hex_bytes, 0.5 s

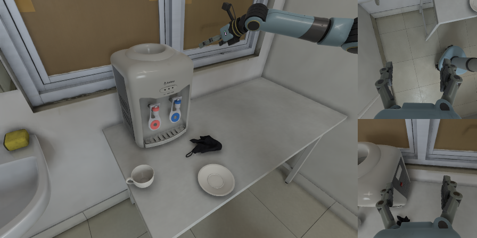R 142 238 854, -54 56 62, 76 0 66, 104. L -120 366 -107, -11 91 41, 95 -3 31, 104. Camera 669, 1 62 79, 100 -2 0

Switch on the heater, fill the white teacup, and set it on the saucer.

76B8028658008008000007B87FB8A0800800800000
